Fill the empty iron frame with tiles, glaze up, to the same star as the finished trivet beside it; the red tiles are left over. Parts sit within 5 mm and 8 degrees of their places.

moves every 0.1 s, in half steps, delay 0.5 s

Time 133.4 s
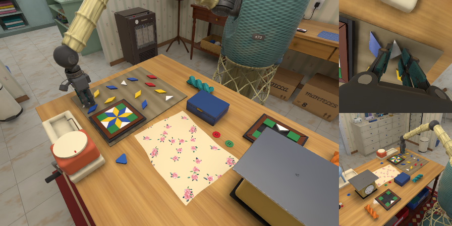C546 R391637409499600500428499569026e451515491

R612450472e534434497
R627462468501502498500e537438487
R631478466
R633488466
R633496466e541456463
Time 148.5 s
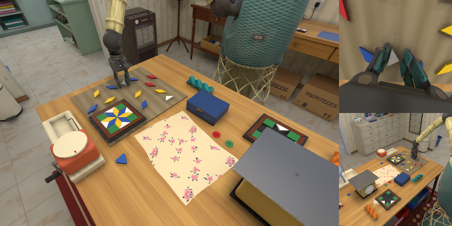C546 R428637448499600500413499450036e460489521

R504476498
R515466493500496500500
R532460486500490500500
R555452475500484500500e521470505
R573446467501478498500e524466500
R586452459501474498500e525466486
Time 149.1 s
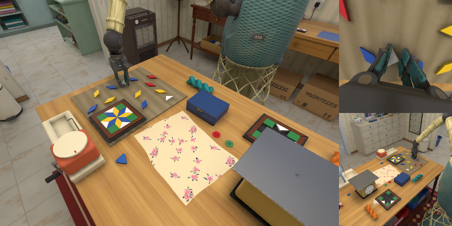C546 R428637448499600500413499450026e460488521

R596462456500472500500e524470478
R600476454500470500500e521476471
R600486454500470497500
R597492454500470497500
R597496454498470499500
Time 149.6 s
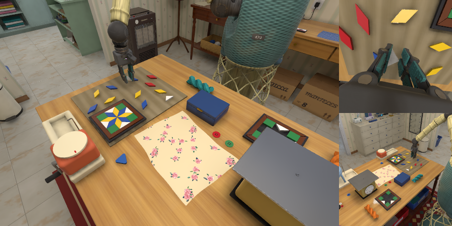C546 R440625442499600499420499440026e466480522

R600498454500470500500e517490446
R600498454500470500500e515494445
R599500455500470497500e519496442
R597500454500470497500e521496441
R597500454500470497500
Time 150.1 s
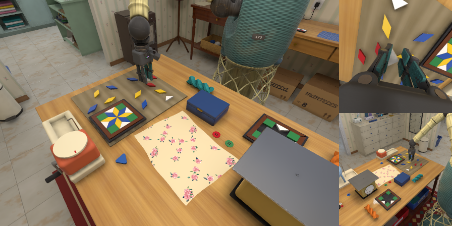C546 R466619430499600500440499420026e472473512

R598500453498470499500
R598500453498470499500
R600498454498470499500
R599498455500470497500e527508438
R597500454500470497500e526512440
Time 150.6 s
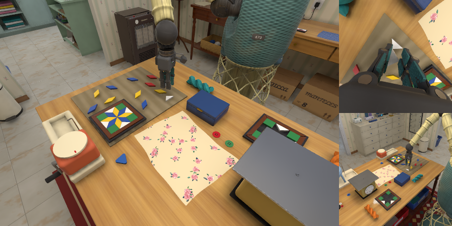C546 R494619417499600500465500406026e479470494

R596500453500468497500e532510435
R598500453498470499500e538510434
R598500453498470499500
R597500454498470499500
R598500453500470497500
